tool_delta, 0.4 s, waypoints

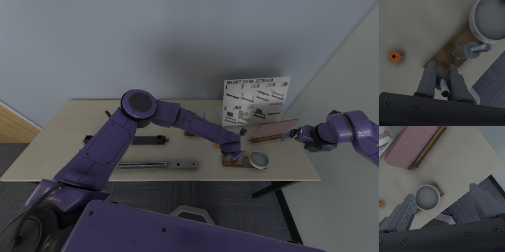R 449 465 266, 17 94 30, 87 0 -49, 94. L 218 612 294, 32 93 20, 53 0 -85, 23. Base. Camera 707, 0 79 61, 100 0 0

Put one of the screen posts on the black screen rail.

R500500499 L513500468500500500491
